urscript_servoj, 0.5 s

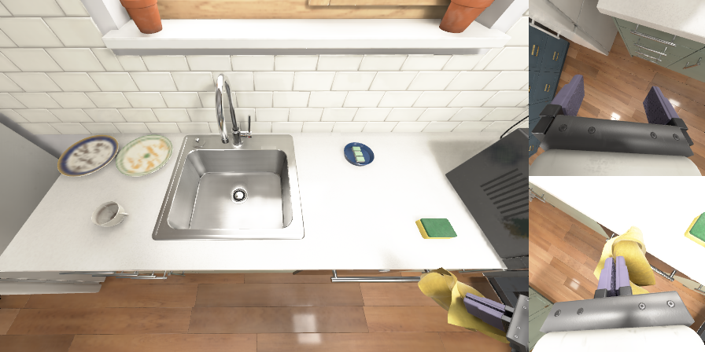R joints -39 42 61 137 96 -91 144, 245 -440 1081, 43 45 -78, 72 -69 0, 3. L joints -46 14 102 137 -116 98 -30, 5 618 1110, 38 49 -79, 33 -87 -37, 94. Torso joints 488. Base. Head 6 57. Camera 229 7 1544, 54 6 -84, 10 -99 0
servoj([-0.6858, 0.7327, 1.0675, 2.3958, 1.6759, -1.5905, 2.5196]) # right
rq_move(246) # right
servoj([-0.7983, 0.2465, 1.7747, 2.3974, -2.0200, 1.7050, -0.5153]) # left
rq_move(0) # left
set_torso([0.488])
set_base([0.000, 0.000, 0.0000])
set_head([0.1045, 1.0018])

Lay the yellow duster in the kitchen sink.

servoj([-0.4199, 1.1082, 0.5388, 2.3872, 1.6878, -1.3561, 2.5807]) # right
rq_move(255) # right
servoj([-0.7982, 0.2459, 1.7753, 2.3974, -2.0192, 1.7047, -0.5160]) # left
set_head([0.1018, 1.0016])
